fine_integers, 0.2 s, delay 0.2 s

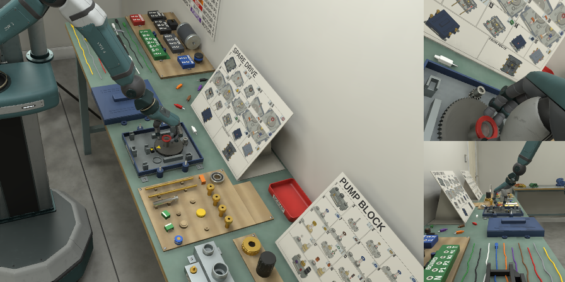R 288 521 58, 0 1 -100, 43 90 1, 28, tips 15 24 124, 24 66 125, 6 66 125. Base. Camera 1366 91 1109, -65 36 -67, 39 91 12
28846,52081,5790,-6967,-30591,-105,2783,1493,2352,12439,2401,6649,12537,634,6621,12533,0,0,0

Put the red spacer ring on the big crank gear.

28861,52204,5078,-6306,-31074,35,1191,1604,3603,12145,2304,5973,12390,634,6121,12359,-6,0,0
